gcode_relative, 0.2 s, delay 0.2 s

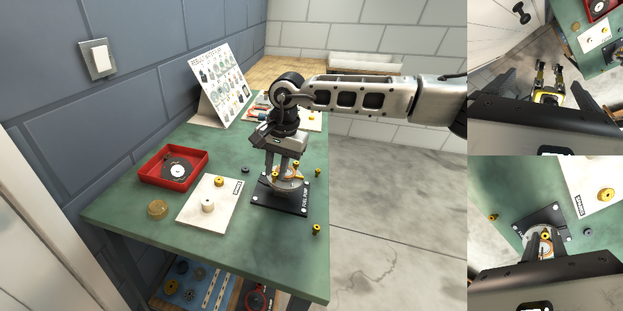R 454 -309 102, 0 0 -100, 84 54 0, 24. L 380 136 458, 0 0 -100, 0 -100 0, 110. Base. Head -25 36. Camera 119 -37 458, 73 -34 -59, -42 -91 0

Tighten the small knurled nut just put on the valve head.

T1 G91 G1 X0.1 Y0.2 Z-0.7 A0.0 B0.0 C21.2 S0.0
